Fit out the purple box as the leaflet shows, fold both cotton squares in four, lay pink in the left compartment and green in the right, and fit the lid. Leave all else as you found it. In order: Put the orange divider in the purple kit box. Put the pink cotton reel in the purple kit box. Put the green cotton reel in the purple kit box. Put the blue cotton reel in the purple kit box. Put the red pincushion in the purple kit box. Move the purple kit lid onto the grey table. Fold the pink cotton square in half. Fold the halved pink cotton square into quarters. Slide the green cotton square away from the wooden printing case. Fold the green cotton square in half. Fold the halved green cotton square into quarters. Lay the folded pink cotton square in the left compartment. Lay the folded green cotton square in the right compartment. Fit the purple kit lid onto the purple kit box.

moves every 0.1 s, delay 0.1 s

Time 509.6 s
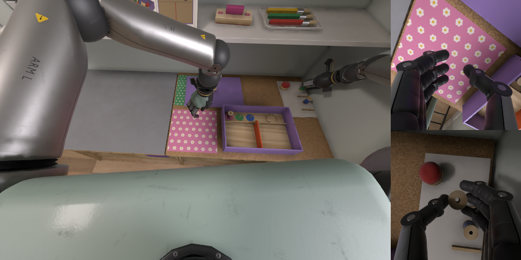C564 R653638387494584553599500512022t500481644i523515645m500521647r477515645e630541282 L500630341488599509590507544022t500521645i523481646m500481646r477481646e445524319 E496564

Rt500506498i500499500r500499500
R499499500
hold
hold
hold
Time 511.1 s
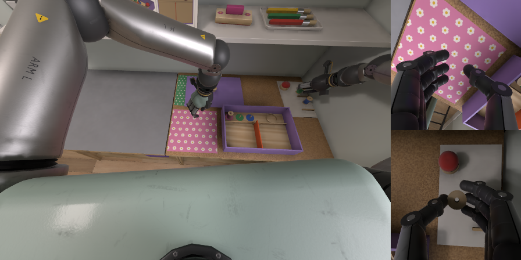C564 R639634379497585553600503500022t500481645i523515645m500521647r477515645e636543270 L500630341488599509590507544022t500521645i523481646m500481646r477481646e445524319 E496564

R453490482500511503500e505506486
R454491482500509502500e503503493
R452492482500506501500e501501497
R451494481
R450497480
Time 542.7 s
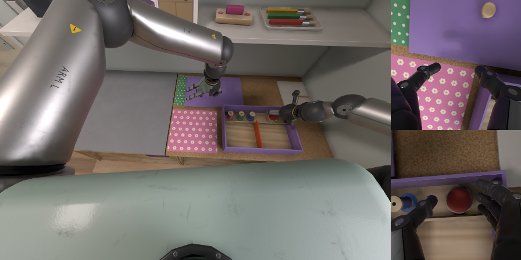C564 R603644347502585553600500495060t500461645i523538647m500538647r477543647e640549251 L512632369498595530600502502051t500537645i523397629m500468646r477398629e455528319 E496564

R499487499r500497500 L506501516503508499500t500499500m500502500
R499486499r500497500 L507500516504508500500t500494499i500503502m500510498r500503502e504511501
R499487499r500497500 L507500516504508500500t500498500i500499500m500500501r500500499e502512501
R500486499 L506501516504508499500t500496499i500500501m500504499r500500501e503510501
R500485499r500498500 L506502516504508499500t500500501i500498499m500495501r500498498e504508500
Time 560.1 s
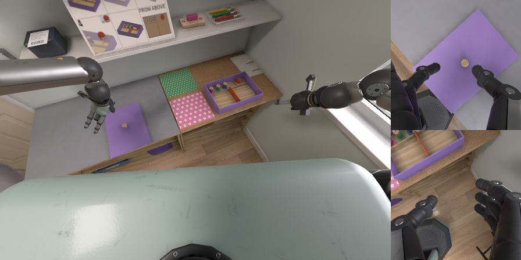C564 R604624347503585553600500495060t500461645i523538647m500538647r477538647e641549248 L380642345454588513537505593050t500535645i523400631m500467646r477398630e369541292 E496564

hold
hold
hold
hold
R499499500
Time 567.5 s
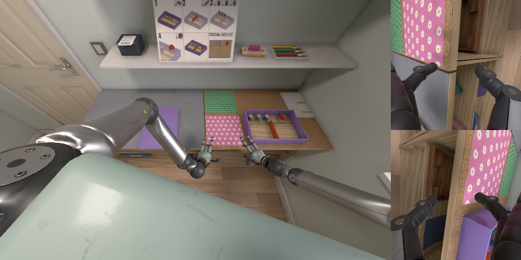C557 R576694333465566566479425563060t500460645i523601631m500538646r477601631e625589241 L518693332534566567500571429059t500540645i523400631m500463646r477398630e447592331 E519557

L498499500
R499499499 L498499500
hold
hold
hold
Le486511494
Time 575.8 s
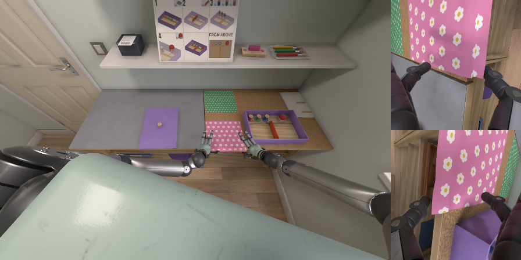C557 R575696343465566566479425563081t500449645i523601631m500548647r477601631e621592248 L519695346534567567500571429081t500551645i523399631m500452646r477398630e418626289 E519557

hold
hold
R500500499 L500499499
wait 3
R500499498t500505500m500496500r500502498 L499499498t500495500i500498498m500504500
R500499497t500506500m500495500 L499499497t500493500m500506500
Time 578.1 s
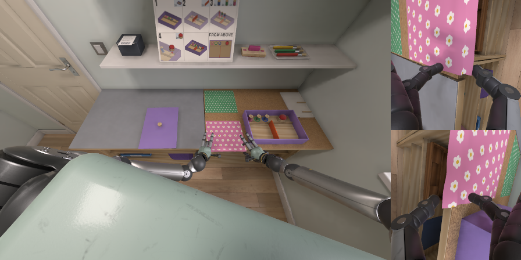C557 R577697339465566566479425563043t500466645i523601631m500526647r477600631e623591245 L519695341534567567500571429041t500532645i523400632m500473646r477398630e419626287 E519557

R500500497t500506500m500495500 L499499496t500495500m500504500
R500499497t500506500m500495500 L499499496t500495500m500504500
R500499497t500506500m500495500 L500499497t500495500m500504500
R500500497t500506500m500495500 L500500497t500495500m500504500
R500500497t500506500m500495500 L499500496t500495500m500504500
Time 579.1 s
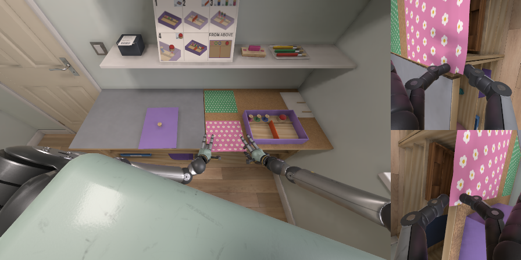C557 R578697336465566566479425563012t500482645i523601631m500512647r477600631e623591243 L519695338534567567500571429016t500518645i523400632m500485646r477398630e418627286 E519557

R500499498t500506500m500495500 Lt500495500m500504500
Rt500506500m500495500 Lt500495500m500504500
Rt500506500m500499500 Lt500495500m500504500
Rt500506499 Lt500495500m500504500
R499499499t500506499 L500498499t500495500m500501500
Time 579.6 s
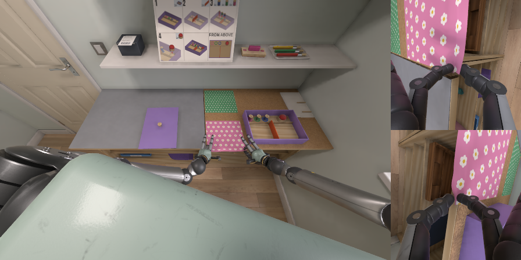C557 R578697336465566567479425563001t500490645i523601631m500509647r477600631e623591243 L519695338534566567500571429004t500512645i523400631m500490646r477398630e419627286 E519557

R498492498498503502500t500506500e504493501 L500492498t500495500m500499500
R498484497497506505500 L501485497t500495500
R498480497497506507500t500505500 L501481496t500495500
R498480496497506507500t500503499i500501499m500494498 L501480496t500495500
R497480496497506506500t500507497i500499500m500487495r500500499 L501481497t500499500m500501500e499497507
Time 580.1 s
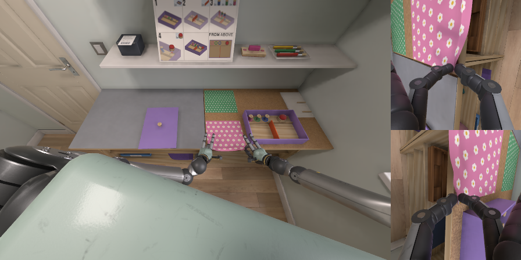C557 R578691334465566566490427568000t500494646i523601631m500511648r477600631e626588241 L520689336534567566500571429000t500506645i523400631m500489647r477398630e418626286 E519557

R497483497497506506500t500510494i500496503m500480491r500497503 L501483498t500496498i500499499m500508497r500501501
R498490499498504504500t500511494i500494505m500480491r500494505 L500490498t500492496i500502501m500515494r500505504
Ri500494504r500494505 Lt500490494i500505504m500518492r500506505
Ri500496503r500494505 Lt500490495i500506505r500506505
R499498500i500497502m500480490r500495504 Li500505503r500506505
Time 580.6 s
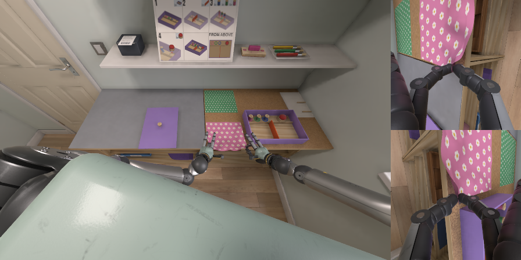C557 R577685334466566567500429571000t500495645i523592638m500510648r477593637e628585238 L520683336534567567500571429000t500505644i523407637m500490646r477403634e417626288 E519557

Ri500495503 Li500503502r500506505
Ri500497502r500498501 Li500502502r500507505
Ri500497502 L498499499i500506503r500505503
Ri500496502r500498501 Li500504502
Ri500498501r500496502 Li500501500r500503502
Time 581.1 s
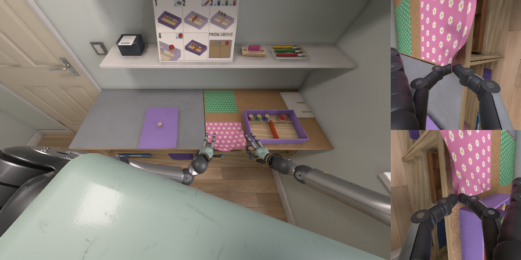C557 R577685334466566566500429571000t500495645i523587641m500510648r477588640e628585238 L520683336534567567500571429000t500504645i523416643m500490646r477412640e417626288 E519557

Ri500498501r500496503 Lr500505503
Ri500497501r500496502
Lr500502501
Ri500497501r500501499 Lr500502501
Ri500496502r500498501
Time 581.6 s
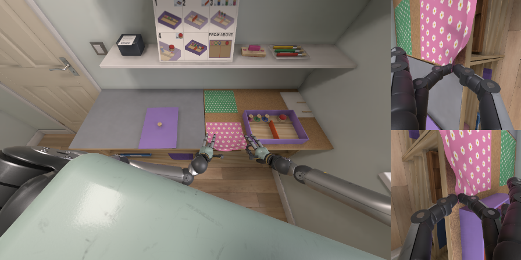C557 R577685334466566567500429570000t500495645i523582643m500510648r477584643e628585238 L520683336534567567500571429000t500504645i523417644m500490646r477416643e417626288 E519557

Ri500496502r500497501 Lr500502501
hold
Rr500497501
Rr500497501 Lr500502501
hold
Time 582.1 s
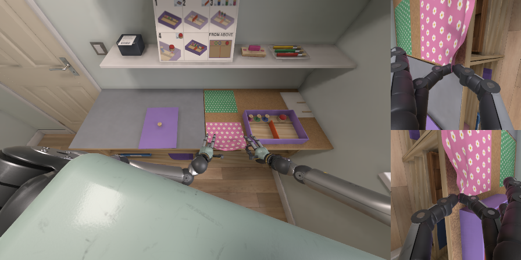C557 R577685334466566566500429571000t500495645i523578645m500509647r477580644e628585238 L520683336534567567500571429000t500504645i523417644m500490646r477418644e417626288 E519557

hold
R493489498500503500500 L493489510500503500500
R486478496500506500500 L488478522500506500500
R479468496500508500500 L483468533500508500500
R474463495500509500500 L482463538500509499500e464474517
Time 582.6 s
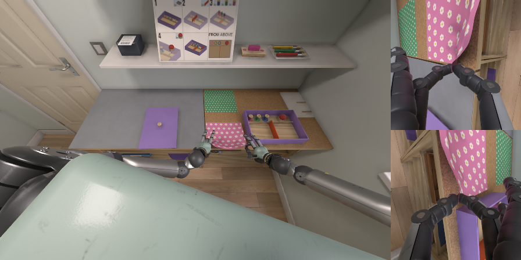C557 R573679333470566568504429570000t500495644i523578645m500509647r477578645e629583236 L517678342537567564496571429000t500504644i523417644m500490646r477419644e411623291 E519557

R471460495500509500500 L483460541500510499500e467473518
R470460496500509500500e501495505 L485460540500510500500e475475517
R468462496500510500500e498498510 L487461538500510500500e483477518
R467463497500510500500e495502515 L490462537499510500500e490478521
R465466497500510499500e492507520 L492465535499510500500e496479523
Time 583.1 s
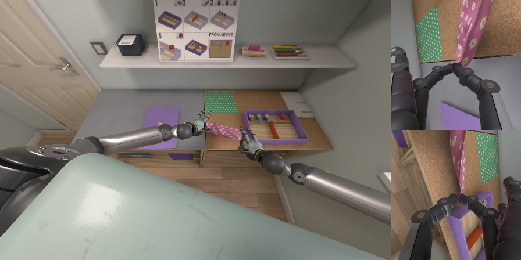C557 R556657331483567573518430569000t500496644i523578645m500508647r477578645e630581238 L510655365550566557482571432000t500504644i523417643m500491646r477419644e396607302 E519557

R465468498501510499500e488510525 L494469533499510500500
R465473498500510500500 L496473532499510500500
R464476499500510500500 L499475529499510500500
R463480500500510500500 L501479526499510500500
R463482501501510500500 L503481524500510500500
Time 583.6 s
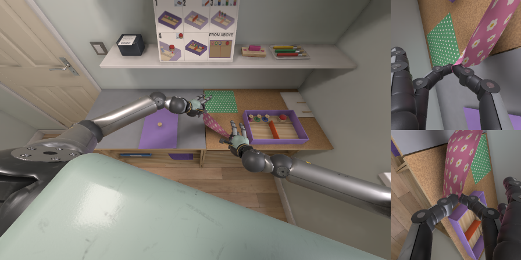C557 R537642331497567574530430564000t500496644i523578645m500509647r477578645e620591252 L509641382559567546470570436000t500504644i523417643m500491646r477419644e398598313 E519557

R464484502501510500500 L504483521500510500500
R463483504500510500500 L505483519500510500500
R462484505500510500500 L506483517500510500500
R462486506500509500500e451520527 L504486514500509500500
R464496506500506500500e458511525 L493497510499506500500
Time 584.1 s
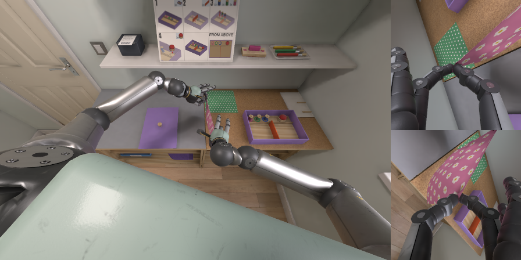C557 R519635333509567574541430558000t500496644i523578645m500509647r477578645e600607260 L511633391566567535459571442000t500504644i523417643m500491646r477419644e403594320 E519557

R467509503499503500500e467505520 L482509504498503501500
R470516500498501501500e475501516 L475515500498501502500
R472518498498500502500e479501511 L474518498498500502500
R474519498498500502500 L474519498498500502500
R475520498498500502500 L474519498498500501500
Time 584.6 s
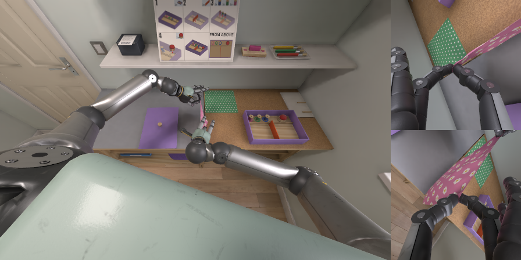C557 R501643335512569571545432559000t500496644i523578645m500509647r477578645e580610272 L499641393565570529455567441000t500504644i523417643m500491646r477419644e399591318 E519557

R475520499498500502500 L474519499498500501500
R474520499498500502500 L473519499498500502500
R474519499498500502500 L474518499498500502500
R474518498498499502500 L474518498498500502500
R474519498498499502500 L475518498498500502500
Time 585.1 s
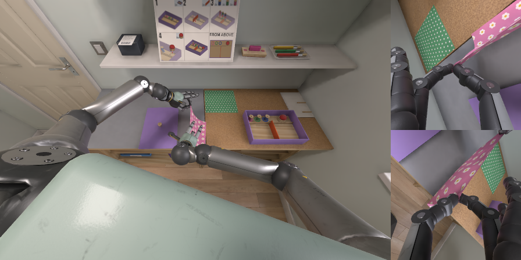C557 R486654335510572568547436561000t500496644i523578645m500509647r477578645e568611275 L484652393564573526453564439000t500504644i523417643m500491646r477419644e393591314 E519557

R474519498498500502500 L474518498498500502500
R474519498498500502500 L473519498498500502500
R474519499498500502500 L474519498498500502500
R474519499498500502500 L474519499498500502500
R477518499498500503500 L476519499497500502500
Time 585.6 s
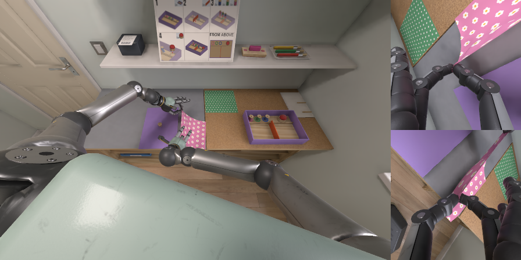C557 R472665335508575565549440563000t500496644i523578645m500509647r477578645e555612276 L470663393561576524451560436000t500504644i523417643m500491646r477419644e390590312 E519557

R491516499497499503500 L490517498497500502500
R507514499497499502500 L507513499497500502500
R520510499497500502500 L520509499498500502500
R525506499498500503500 L526505499498500502500
R528506499498500502500 L527506498498500503500
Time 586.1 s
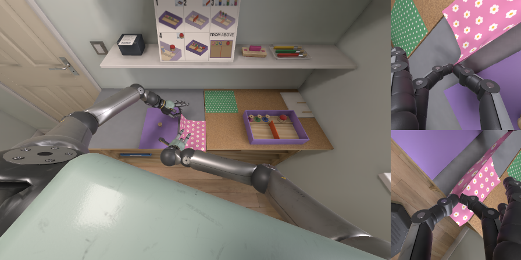C557 R475672335504579561551446567000t500496644i523578645m500509647r477578645e559615273 L474670393559579519449555433000t500503644i523417643m500491646r477419644e397593315 E519557

R526507499498500501500 L526507500498499502500
R525509499498500501500 L525509499498499501500
R524510500499500502500 L524509499499500501500
R524511499499500502500 L524510499499500502500
R523509499499500501500e517500496 L522509499499500502500
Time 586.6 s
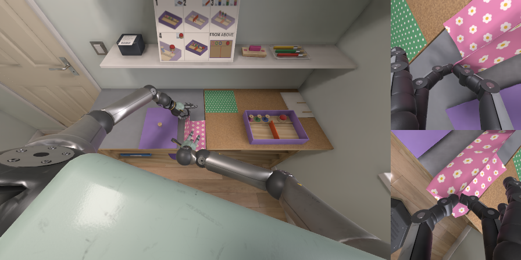C557 R489678335502581559552449568000t500496644i523578645m500509647r477578645e571616268 L487676394556581517448551431000t500503644i523417643m500491646r477419644e408597320 E519557

R514505499e509499498 L514505498e513500507
R505501500e502500499
Re499500500 L499499499
hold
hold
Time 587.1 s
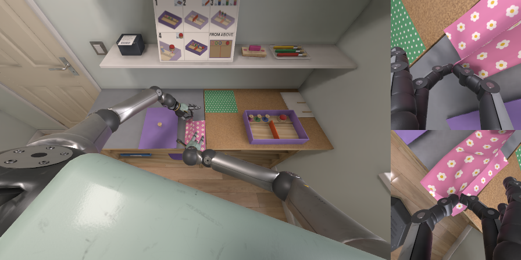C557 R492679335501581558552450569000t500496644i523578645m500509647r477578645e573616268 L490677394556581517447550431000t500503644i523417643m500491646r477419644e411597321 E519557

hold
hold
R502499498 L502498498
R502499498 L502498498
hold
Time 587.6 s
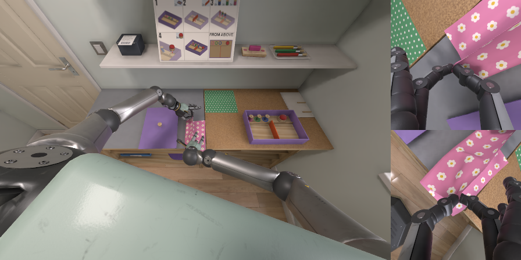C557 R492679335501581558552450569000t500496644i523578645m500509647r477578645e573616268 L491677393556581517447550431000t500503644i523417643m500491646r477419644e411597321 E519557

hold
hold
hold
R511503499498500501500 L511502499499500501500
R522506499497500502500 L522505499497500502500
R527508499497500503500 L527507499496500503500
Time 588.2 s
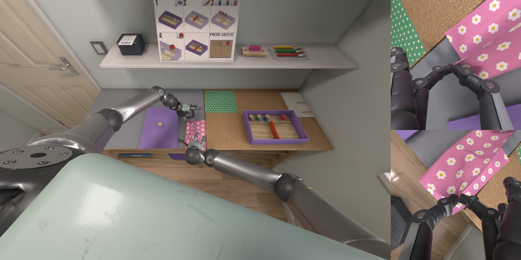C557 R496680335501582557553451570000t500496644i523578645m500509647r477578645e575616266 L494678394555582515447549431000t500503644i523417643m500491646r477419644e413597322 E519557

R528508500497500503500 L527508499497500503500
R526509499496500503500e515503486 L526508499497500503500
R522509499496500503500e512502488 L523508499497500503500
R516512500496500503500e506504489 L516512499496500503500
R510516500496500503500 L509515499496500503500
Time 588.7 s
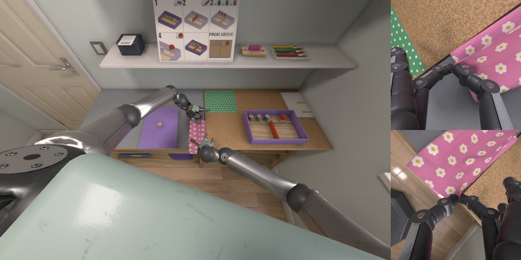C557 R509686335496586550556460573000t500496644i523578645m500509647r477578645e584619257 L507684394550586509444540427000t500503644i523417643m500491646r477419644e433596328 E519557

R503516499496500503500 L503515499496499503500
R499514499497500503500 L500513499497499503500
R499508499 L499507498498500502500
hold
R500499499
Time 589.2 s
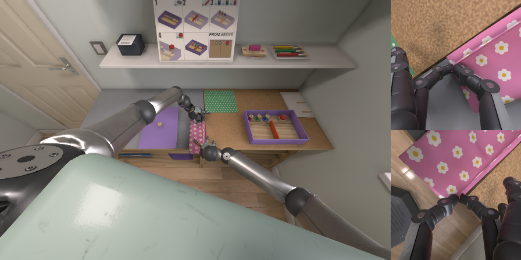C557 R510692335492588547557466575000t500496644i523578645m500509647r477578645e582620255 L508690394547588504443534425000t500503644i523417643m500491646r477419644e445594330 E519557

hold
hold
hold
R500499499 L499498497
R499499499
hold
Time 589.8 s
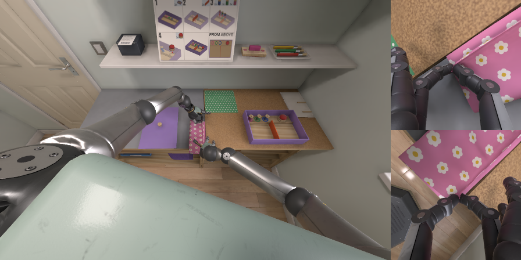C557 R509692335492588547557465575000t500496644i523578645m500509647r477578645e582620255 L507690394547588504443534425000t500503644i523417643m500491646r477419644e444594330 E519557

hold
hold
Rt500506496i500502499m500484492r500502499 Lt500495497i500493496m500513494r500498499
Rt500495500i500512494m500497497r500511495 L500498497t500506500m500501498r500490494
Rt500481501i500518489m500512499r500516491 Lt500517501i500487491m500488500r500487492
Rt500477501i500516489m500517499r500518489 Lt500523501i500484487m500484500r500482487
